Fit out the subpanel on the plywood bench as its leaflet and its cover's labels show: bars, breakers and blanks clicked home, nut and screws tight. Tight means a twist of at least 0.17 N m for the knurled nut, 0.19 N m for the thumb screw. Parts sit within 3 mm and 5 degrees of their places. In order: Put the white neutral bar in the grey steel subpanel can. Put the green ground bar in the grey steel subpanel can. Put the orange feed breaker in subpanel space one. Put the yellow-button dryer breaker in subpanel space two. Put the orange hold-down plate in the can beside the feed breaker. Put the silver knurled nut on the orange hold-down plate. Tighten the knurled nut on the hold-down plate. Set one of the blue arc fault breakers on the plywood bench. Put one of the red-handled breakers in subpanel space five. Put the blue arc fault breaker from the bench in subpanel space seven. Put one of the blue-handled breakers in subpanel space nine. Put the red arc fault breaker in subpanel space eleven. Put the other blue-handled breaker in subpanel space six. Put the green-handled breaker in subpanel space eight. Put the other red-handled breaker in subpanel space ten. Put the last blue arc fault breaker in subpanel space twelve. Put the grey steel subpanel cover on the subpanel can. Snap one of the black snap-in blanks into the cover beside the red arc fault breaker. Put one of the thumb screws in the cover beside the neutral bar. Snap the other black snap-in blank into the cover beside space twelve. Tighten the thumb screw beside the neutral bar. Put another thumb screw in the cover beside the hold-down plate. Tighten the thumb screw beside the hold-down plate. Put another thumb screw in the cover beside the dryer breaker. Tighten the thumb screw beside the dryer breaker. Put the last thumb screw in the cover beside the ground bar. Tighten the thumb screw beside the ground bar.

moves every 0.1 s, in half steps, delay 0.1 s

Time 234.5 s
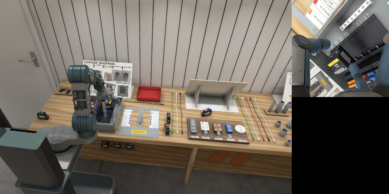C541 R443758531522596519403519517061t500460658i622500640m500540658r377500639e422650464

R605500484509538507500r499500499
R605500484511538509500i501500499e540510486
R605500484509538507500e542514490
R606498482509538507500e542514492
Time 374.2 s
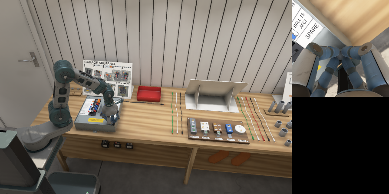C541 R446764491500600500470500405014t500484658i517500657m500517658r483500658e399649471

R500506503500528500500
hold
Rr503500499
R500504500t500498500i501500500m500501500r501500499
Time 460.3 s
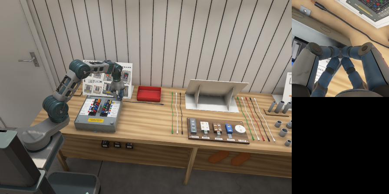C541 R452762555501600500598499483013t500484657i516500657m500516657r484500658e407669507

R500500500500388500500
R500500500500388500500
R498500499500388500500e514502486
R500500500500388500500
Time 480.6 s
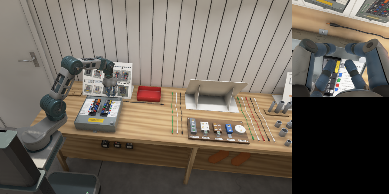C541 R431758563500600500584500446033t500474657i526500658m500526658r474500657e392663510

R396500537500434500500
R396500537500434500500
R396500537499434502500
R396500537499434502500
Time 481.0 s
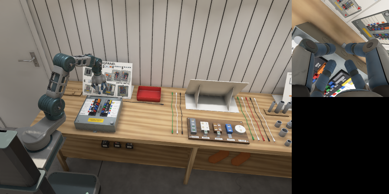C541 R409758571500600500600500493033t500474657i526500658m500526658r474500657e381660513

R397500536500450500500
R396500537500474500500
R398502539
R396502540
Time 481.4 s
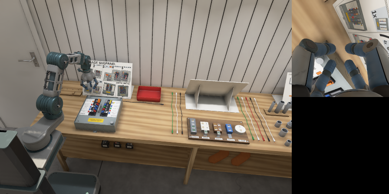C541 R386758579500600500599500517033t500474657i526500658m500526658r474500657e370660517

R399500540
R398498539
R399500540
R398500541e453520527
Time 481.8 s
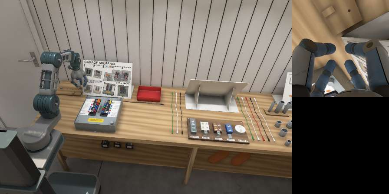C541 R365758588500600500599500517033t500474657i526500658m500526658r474500657e358663523

R398502541
R399500540
R398500539
R398500539
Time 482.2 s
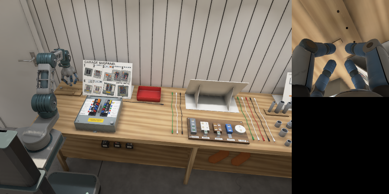C541 R342758596500600500599500517033t500474657i526500658m500526658r474500657e347668529

R400500538
R400502538
R414510534
R437526524
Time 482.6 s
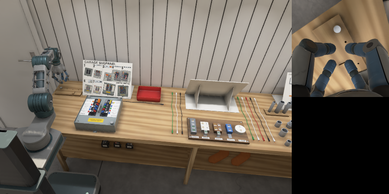C541 R322759604500600499599500517033t500474657i526500658m500526658r474500657e334678535

R465544515
R487558507
R498550503
R500526500
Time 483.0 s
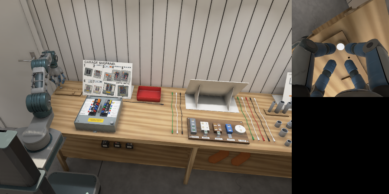C541 R317769606500600499599500517033t500474657i526500658m500526658r474500657e331685538

hold
hold
hold
R503524500
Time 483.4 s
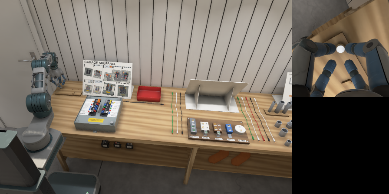C541 R317770606500600500599500517033t500474657i526500658m500526658r474500657e331685538

R502546497500498500500
R501550498
R500536500
R500520500
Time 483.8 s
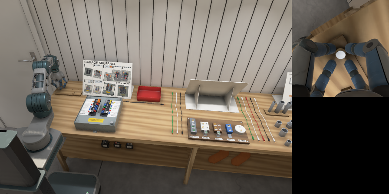C541 R317779606500600500598500518033t500474657i526500658m500526658r474500657e331689540

hold
hold
Rt500505500i494500499m500494500r506500500
Rt500511500m500490500r510500500
Rt500505500i498500499m500497499r505500500
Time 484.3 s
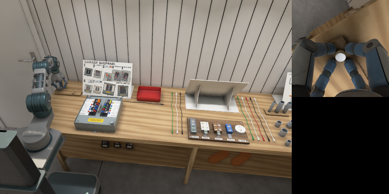C541 R317780606500600500598500517028t500477657i525500658m500524658r477500658e330689540

Rt500499499i495500498m500498498r502500498
Rt500499497i493500496m500496496r503500496
Rt500506497i487500496m500489496r509500496
Ri488500496m500489496r510500496
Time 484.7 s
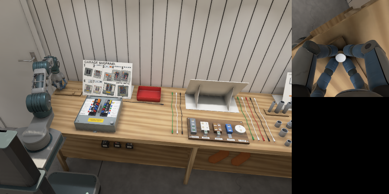C541 R317780606500600500598500518020t500480656i519500655m500519655r482500655e331689540

Ri490500497m500491497r509500497
hold
hold
Rr509500496
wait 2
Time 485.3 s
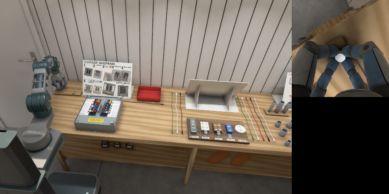C541 R317780606500600500598500518017t500482656i518500657m500518656r482500656e331689540

R500494500
R500488500
R500482500
R500474500
R500458500
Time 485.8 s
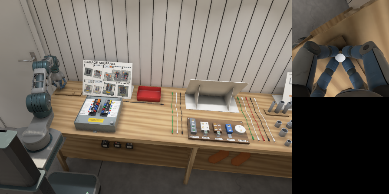C541 R317777606500600500598500517017t500482656i518500657m500518656r482500656e331687539

R500446500
R501460498
hold
R500500500
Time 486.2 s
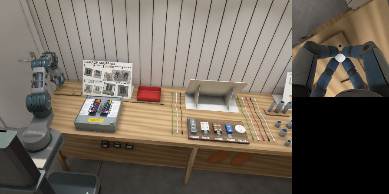C541 R317769606500600500598500517017t500482656i518500657m500518656r482500656e331684538

hold
R500492500
R504462495
R509434489500494500500
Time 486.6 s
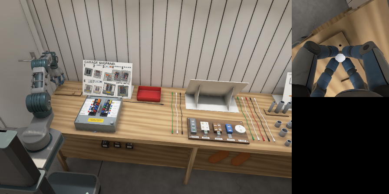C541 R317767606500600500598500517017t500482656i518500657m500518656r482500656e331682537

R519440469500468500500
R531468451500442500500t500505498i489501495m500490496
R539488439500430500500
R541496436500428500500t500506497i487501494m500489495r511501495e543448455
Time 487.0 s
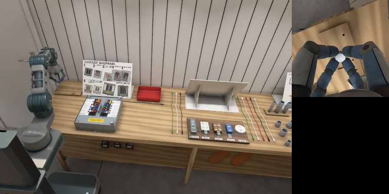C541 R322757598500600501589500545017t500482656i518500657m500517656r482500656e337669529

R540500434497428500500t500507497i486501493m500488494r513501494e545456456
R542500434497428500500i485501492m500487493
R541498436498426499500r513501494
R540498434498426499500t500507497r513501494
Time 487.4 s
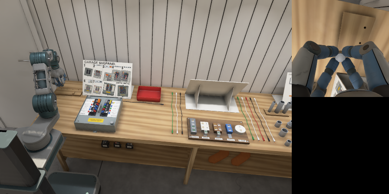C541 R331757584500600501553500585016t500482656i518500656m500517656r483500656e346660519

R540500434497428500500i486501493
R542500434499428502500
R542498434499428502500
R541498436498428499500
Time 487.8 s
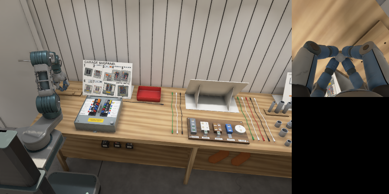C541 R340757570500600501502499600016t500482656i518500656m500517656r483500656e354653508

R541500436498428499500
R541500436498428499500
R541498433497428500500
R540498434497428500500
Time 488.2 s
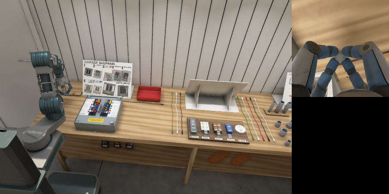C541 R349757556500600501450500587016t500482656i518500656m500517656r483500656e361649497

R541500436500428500500
R541500436500428500500
R542500434498428499500
R541500436498428499500
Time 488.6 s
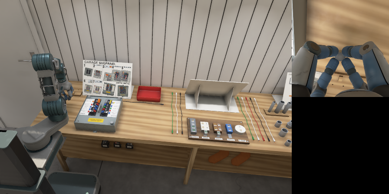C541 R357757542500600500413500549016t500482656i518500656m500517656r482500657e368646485

R541500436498428499500
R540498434499428502500
R540498434499428502500e539498439
R541500436498426499500e543500437
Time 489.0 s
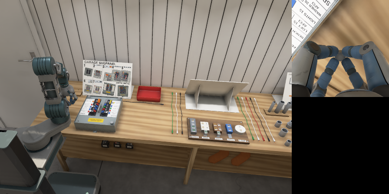C541 R366757528500600500400500497016t500482656i518500656m500517656r482500657e376645472

R542500434498426499500e540500437
R541500436500428500500e537500435
R540500434500428500500e531500432
R541500433499428502500e524500435
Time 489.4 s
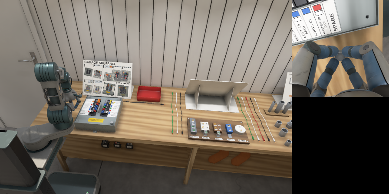C541 R375757514500600500416501446016t500482656i518500656m500517656r482500657e384645458

R541500436499428502500i486501493m499488494r514501493e520500434
R539502439500432500500e510502436
R530516450500446500500
R521528468500464500500
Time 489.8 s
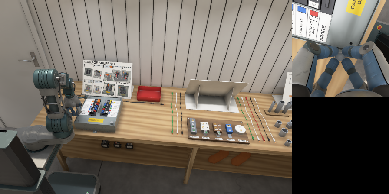C541 R383758500500600501453501412016t500482656i518500656m500517656r482500657e386645445

R511522486498482499500
R504508495498494499500
hold
hold
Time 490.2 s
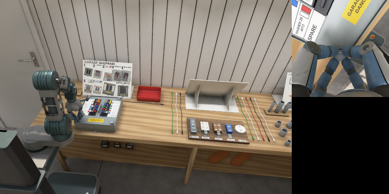C541 R385762497500600500465500406016t500482656i518500656m500517656r482500657e386646446

hold
R500498500m499488494r514501493
R500502500m499488494r514501493
R500510500502500501500m499488494
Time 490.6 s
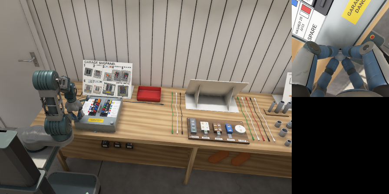C541 R385762497500600500465500406016t500482656i518500656m500517656r482500657e386646446

R501514498m499488494e499508504
R501514498m499488494e498508503
R500510500m499488494e498506506
R499508502m498488494
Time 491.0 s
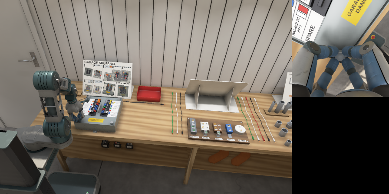C541 R385765497500600500465500406016t500482656i518500656m500517656r482500657e386647448

R500506500m498488494
Rm498488494
Rm498488494
Ri486501493m498488494r514501492
Ri486501493m498488494r514501492
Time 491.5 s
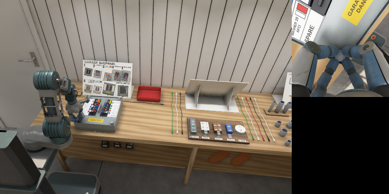C541 R385765497500600500465500406017t500481656i518500656m500518656r482500657e386647448

Rt500504498i493500496m499494497r507500496
Rt500501500i501500500m500501500r500500501
R500500503t500498500i502500500m500502500r498500500
Rt500497500i503500500m500503500r497500500
R502492501
R500480500t500499500
R500480500t500502501i497500501m500502501r503500501
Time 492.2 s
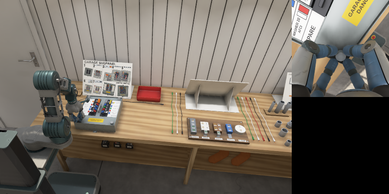C541 R385763497500600501465500406023t500479656i521500656m500521656r479500657e386647446

R500490500i497500501
Rt500503501i497500501
Rt500502499i497500498m500496498r504500498
Rt500512494i482500490m500480490r519500490
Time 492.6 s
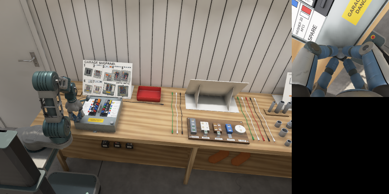C541 R385762497500600500465500406021t500482657i518500657m500522657r483500657e386646446

Rt500502500i499500500m500496500r501500500
hold
Rt500497501i503500502m500503502r498500501
Rt500504498i493500497m500494497r507500497
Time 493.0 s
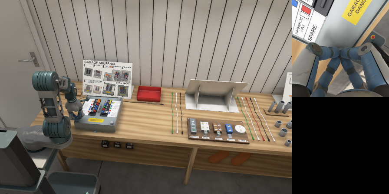C541 R385762497500600500465500406013t500484657i515500656m500516656r486500656e386646446

Rt500500501i501500501m500500501r498500501
Rt500505498i493500497m500493497r506500497
Rt500511494i485500491m500484491r515500491
Rt500498501i504500502m500502502r496500502
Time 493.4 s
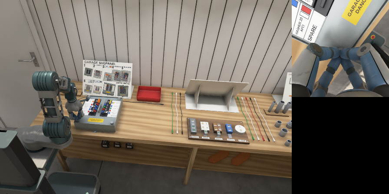C541 R385762497500600500465500406004t500488655i510500654m500512654r490500654e386646446

hold
R500506500
R500514500
R500514500499524502500
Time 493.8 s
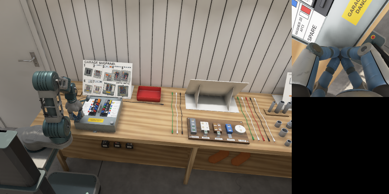C541 R385763497500600500465500406011t500484657i515500657m500515657r485500657e386647447

R500508500499568502500
R500508500500576500500m500502501
R500508500500544500500i501500501r498500501
Rt500499500m500503501
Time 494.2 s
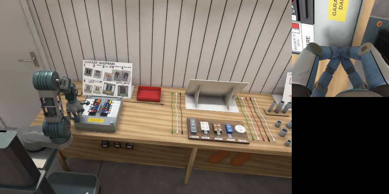C541 R385763497499600500431500428011t500484657i515500657m500515657r485500657e386647447

Ri502500501m500503502
hold
R500502500t500497501i505500501m500506502r494500502
R500496500t500498500m500507502
R500492500498476499500t500501500i501500500m500502501r499500501
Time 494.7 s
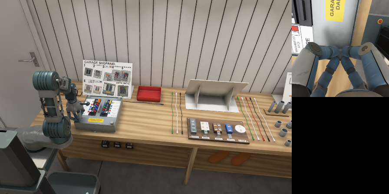C541 R386763497499600500430500429018t500482658i519500658m500519658r481500658e386647446

R500492500500432500500i498500500
R499502502500424500500i497500499m500497499r503500499
R499512502500458500500r502500499
R500514500500514500500
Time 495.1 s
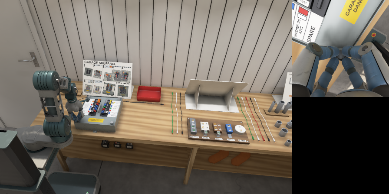C541 R385763497499600499464499407014t500484657i517500657m500517657r483500658e386646448

R501508498500568500500i499500500m500499500
R500506500500576500500e497506498
R500506500500544500500m500499500r501500500
hold
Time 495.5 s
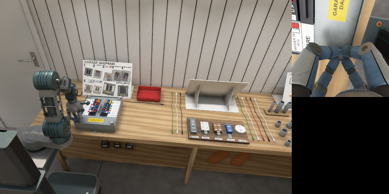C541 R385763497499600500431500428014t500484657i517500657m500517657r483500658e386647447

Ri499500500m500498500
hold
R500502500t500497500i502500500m500501500r498500500
R500494500
